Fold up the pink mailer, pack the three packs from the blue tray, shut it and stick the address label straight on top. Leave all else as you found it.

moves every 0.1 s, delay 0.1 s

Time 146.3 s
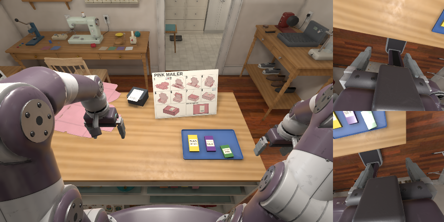C547 R601649330500600500600500500094e570544290 L445631338500600499600500500094e450537279 E500547

B505575501
B506575501
B506575501
B506573501
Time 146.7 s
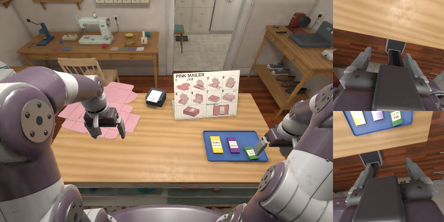C547 R601649330499600500600501500094e574544290 L445631338500600499600500500094e454537279 E500547

B506571501
B506571501
B505568501
B505566500
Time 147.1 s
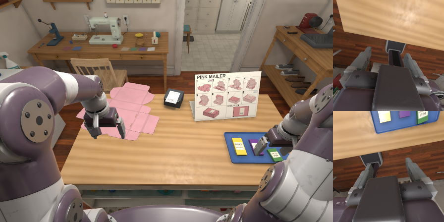C547 R601649330500600500600500500094e574544289 L445631338500600499600500500094e454537279 E500547

B505565500
B505562501
B504559501
B504557501
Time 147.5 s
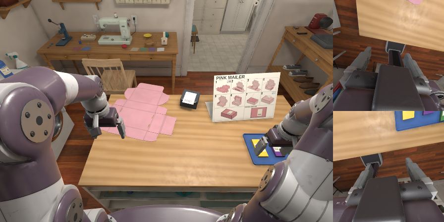C547 R602649330500600500600500500094e571544289 L445631338500600499600500500094e451537279 E500547

B504554501
B504549500
B504546500
B503543501
